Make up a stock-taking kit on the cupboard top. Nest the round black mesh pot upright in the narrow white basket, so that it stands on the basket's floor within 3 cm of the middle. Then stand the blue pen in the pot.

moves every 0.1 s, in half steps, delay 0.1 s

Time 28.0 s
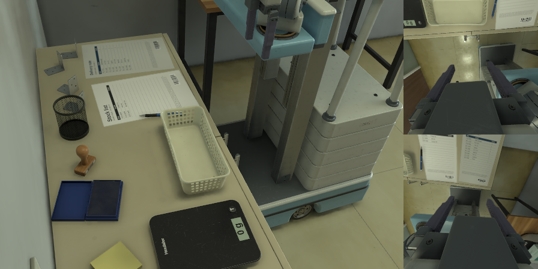C543 R476617567500600500465500594080e530546617 L541631470500600500465500594080e567545535

hold
L488502501
L470506501500502500500
L439512501500508500500
L407518503500516500495
L382522504500524500500
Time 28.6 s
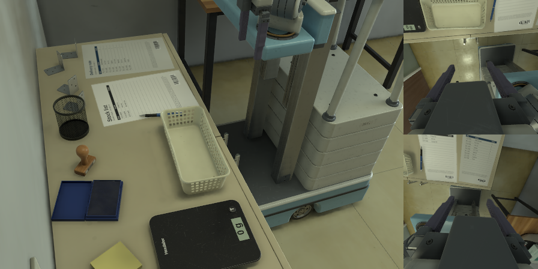C543 R476617567500600500465500594080e529546617 L533633470500600500469500595075e565546532

L369526504500532500495
L364526504499536502500
L361526505501538503495
L361526505501538503500
L361528505501540503496
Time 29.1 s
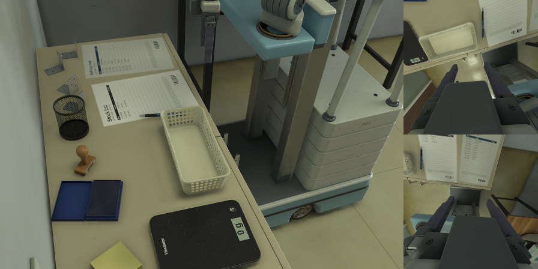C543 R476617567500600500465500594080e530546617 L505638471500600500493500600065e552548520

L362528504499540502500
L362528504499540502495
L362526504500538500500
L361526505500538500495
L363528506499538502500
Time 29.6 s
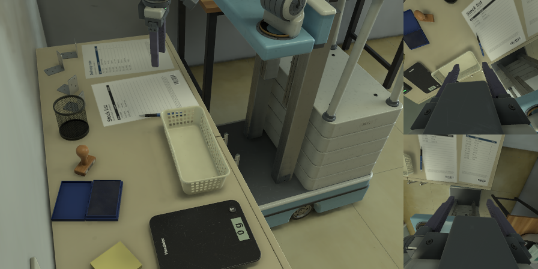C543 R476617567500600500465500594080e530546617 L476644472501600500522500598051e532557512

L363530506501540503496
L364532504501540503500
L364536504500540500495
L367542504499538502500
L369550503499538502500
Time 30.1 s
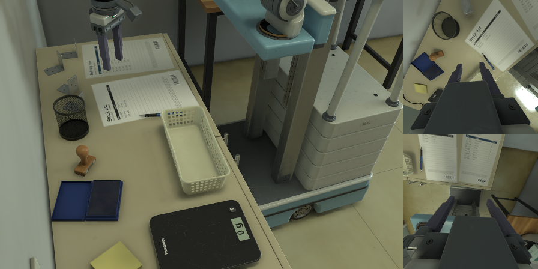C543 R476617567500600500465500594080e530546617 L447651473501600500549499587042e511575506

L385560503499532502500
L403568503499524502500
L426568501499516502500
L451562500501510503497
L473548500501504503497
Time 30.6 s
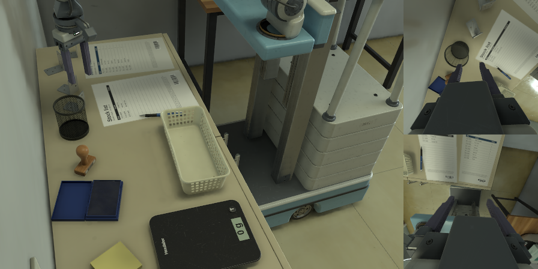C543 R476617567500600500465500594080e530546617 L428665474501600500563499578039e494603503

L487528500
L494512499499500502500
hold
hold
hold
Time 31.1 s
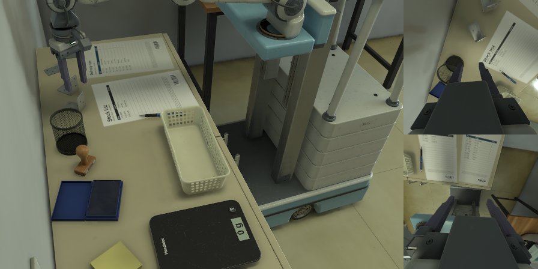C543 R476617567500600500465500594080e529546617 L426668474500600500564500577039e493607503

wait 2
L505500485503500504500
L510500467507500508500
L516502445511500514500
L517504433515500519500
L517516430518500522500
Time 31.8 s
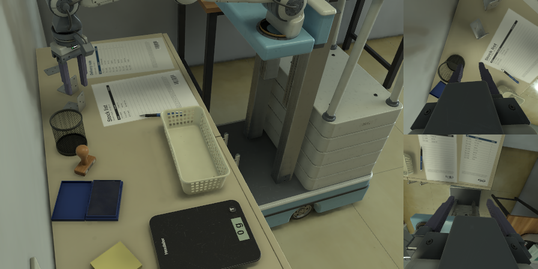C543 R476617567500600500465500594080e529546617 L428669468495600504564500577039e497604498

L512530435520500523500
L502550459517500520500
L495564482511500514500
L491560500
L491546505
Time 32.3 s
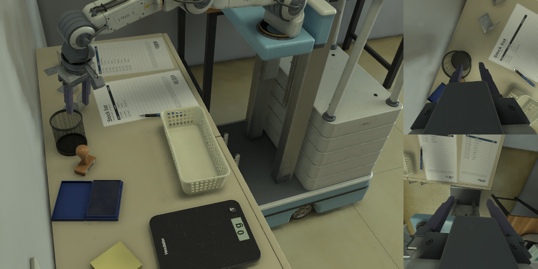C543 R476617567500600500465500594080e529546617 L429676459482597516564499577039e501607490

L494528504501500503500
hold
hold
L500500500500500500461
hold
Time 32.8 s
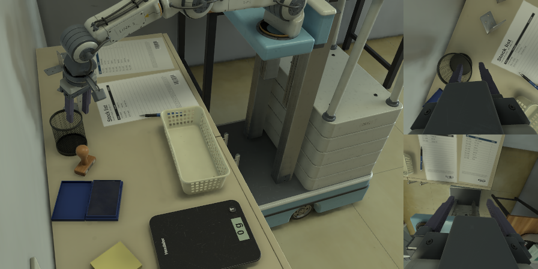C543 R476617567500600500465500594080e529546617 L428682459480597516564500577039e501609490

hold
hold
hold
hold
L500480500
L502458501
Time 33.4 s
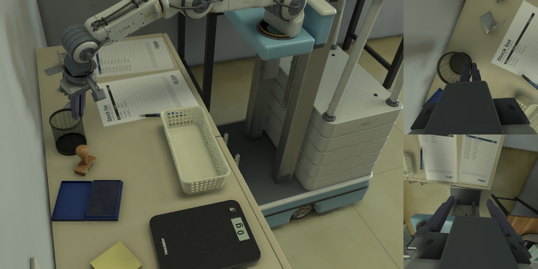C543 R476617567500600500465500594080e529546617 L428682459480597516564500577005e500609490

L505422498500498500500
L516398499500494500500
L537386498500488500500
L561388499500482500500
L589410495500476500500
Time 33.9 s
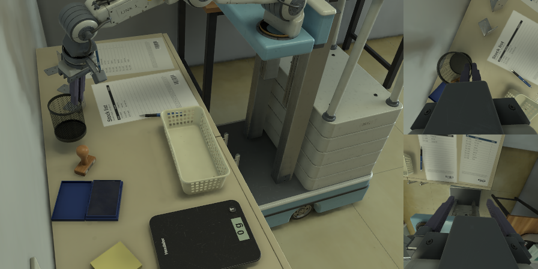C543 R476617567500600500465500594080e529546617 L431665459479597516560500580005e506593492

L612436495500474500500
L628464494500474500500
L634484495501474498500
L639498493501474498500
L639502493501474498500
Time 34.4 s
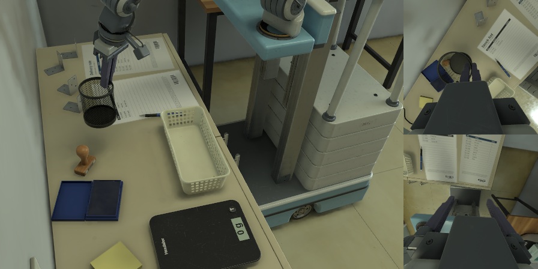C543 R476617567500600500465500594080e529546617 L455654457476596511544500590005e525568497

L639504493501474498500
L638504492501474498500
L637508489499474497500
L636512491498474499500
L629518492500478500500
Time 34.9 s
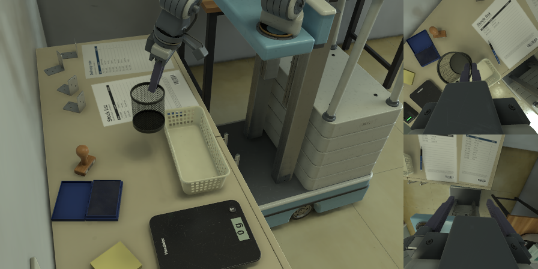C543 R476617567500600500465500594080e529546617 L485655455475597507526500597005e542557502

L618522491500482500500
L593522492501490498500
L565520494
L537514498
hold
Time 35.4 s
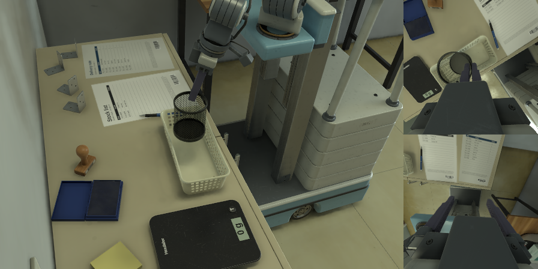C543 R476617567500600500465500594080e529546617 L505659454474597505517500599005e550554503

hold
hold
hold
L500512500
L498528499
L498554499
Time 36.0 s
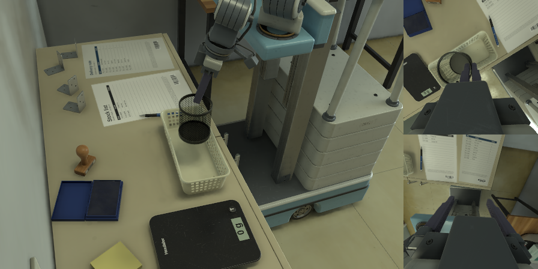C543 R476617567500600500465500594080e529546617 L506661453475597505517500599005e549555502

L498574499
L500584500
L500584500
L500566500
L500548500
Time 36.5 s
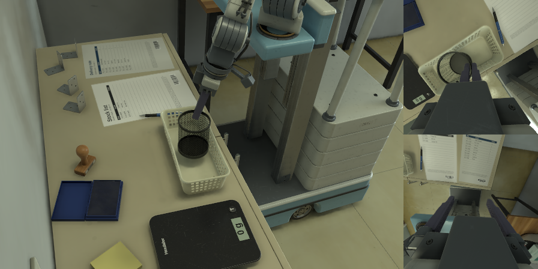C543 R476617567500600500465500594080e530546617 L506677453475597505517499599005e545561493

L500526500
L500514500500500500523
hold
hold
hold
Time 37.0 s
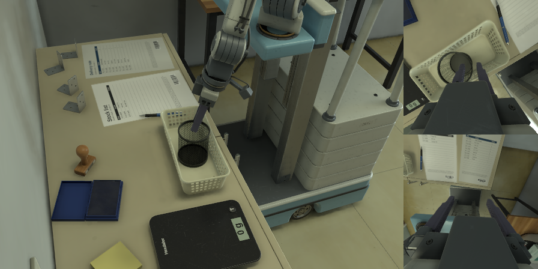C543 R476617567500600500465500594080e529546617 L506681453475597505517500599028e543562491

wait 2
L501484503
L498466508
L492444525499496497500
L484434546498494495503
L473446574499488488500
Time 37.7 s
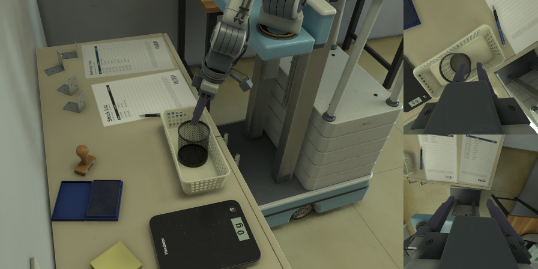C543 R476617567500600500465500594080e529546617 L505674457476597504515500599029e545558497

L466472597499482484500
L460504608501478480500
L461530610502476479500
L465556599500476478500
L470576588500476478503
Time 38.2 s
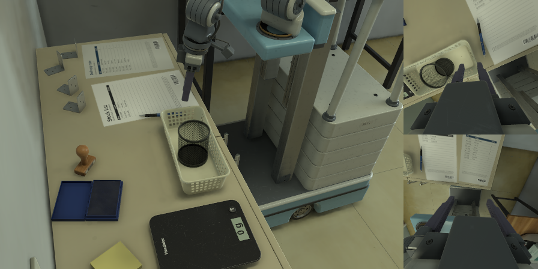C543 R476617567500600500465500594080e529546617 L497675478489599501501499600031e539555509

L477590565501478480500
L485592544501480485500
L493578523
L496558512500494496500
L498532504
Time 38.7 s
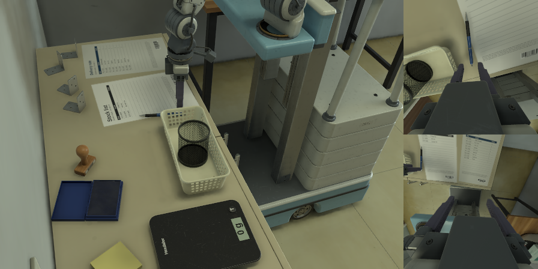C543 R476617567500600500465500594080e530546617 L494692487500600500489500599034e524564506

hold
hold
L500500500
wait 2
L500512500
L500522500
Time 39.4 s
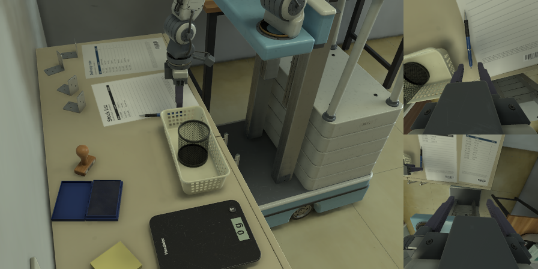C543 R476617567500600500465500594080e529546617 L494694487500600500489500599034e522565506

L500532500
L500534500
L502530501
L502524501
hold
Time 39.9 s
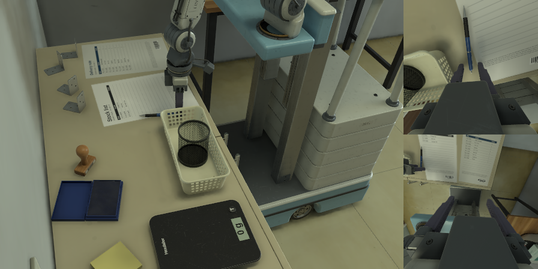C543 R476617567500600500465500594080e529546617 L494700487500600500489500599034e518569503

L500506500
hold
L500500500500498500466
hold
hold
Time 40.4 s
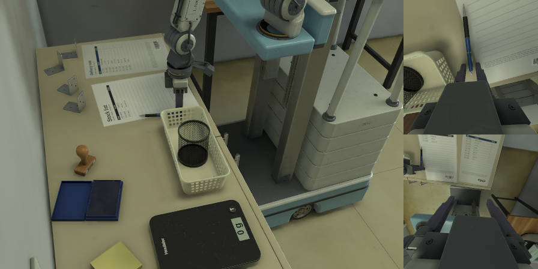C543 R476617567500600500465500594080e529546617 L494701487500600500488500599011e518570503

hold
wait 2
L500478500
L501452498500502496500
L501416494499506484500
L504390487497510470500
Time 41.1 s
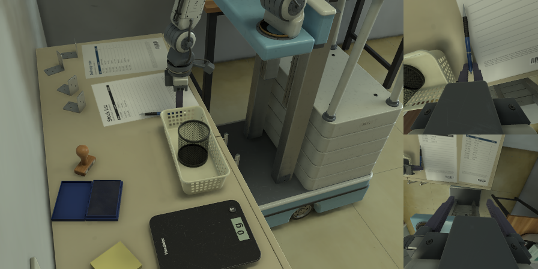C543 R476617567500600500465500594080e529546617 L494697487501600500488500599011e521566505

L509374478493512459500
L513372469492512454500
L517378461493512452500
L521384457493514450500
L526396452493514450500
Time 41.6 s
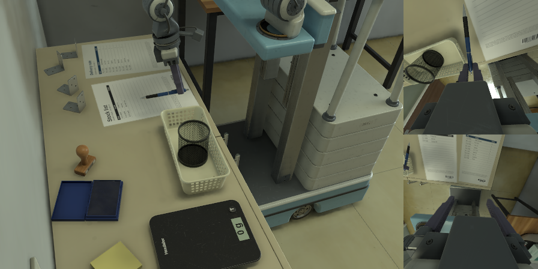C543 R476617567500600500465500594080e529546617 L496671482530595495498506600011e524561512

L528406447493514450500
L528420443493514450500
L530430439493514450500
L528442438493514450500
L528450438493514450500
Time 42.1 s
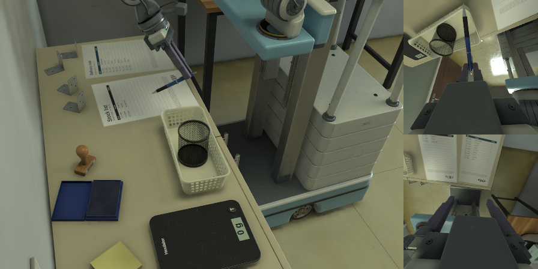C543 R476617567500600500465500594080e530546617 L501654471557581487510509599011e520565510

L526458439493514450500
L523464440493514450500
L519468443493514450500
L517472444493514450500
L515476443493514452500
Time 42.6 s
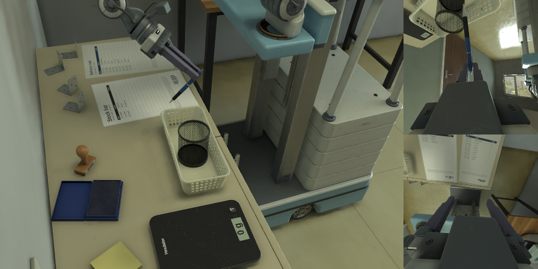C543 R476617567500600500465500594080e529546617 L507645457582552476524507597011e510577503

L514482444494514453500
L517488444494514453500
L518494444495514455500
L523500449496510467500
L525504459496506480500
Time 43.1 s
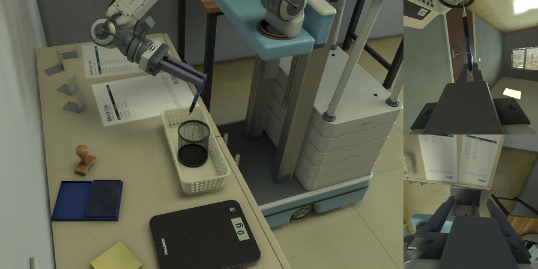C543 R476617567500600500465500594080e530546617 L510642445592521466535501594011e505588498

L520504474
L511502487499502497500
hold
hold
hold
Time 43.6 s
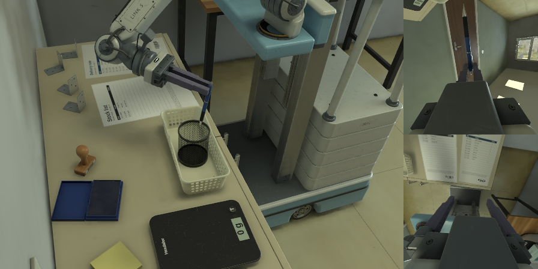C543 R476617567500600500465500594080e529546617 L513642441592515464537500593011e505590496

L500518500
L500538500
L500574500
L500600500
L502614501
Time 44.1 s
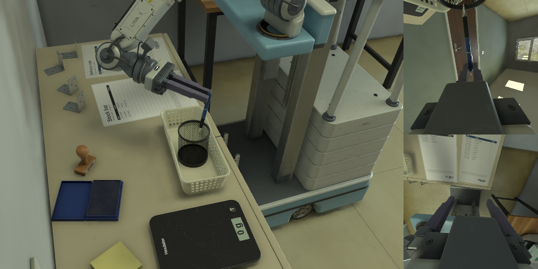C543 R476617567500600500465500594080e529546617 L513650441592515464537500593011e504593495

L500612500
L502592501
L500566500
L500538500
L499518502500500500525
